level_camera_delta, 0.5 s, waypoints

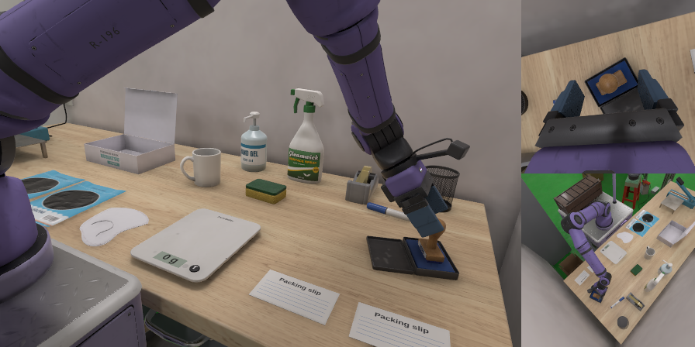R 323 280 551, 55 77 -33, -52 0 -86, 87. Camera 372, 1 35 94, 100 -3 0

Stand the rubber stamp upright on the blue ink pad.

R465428520500500500507
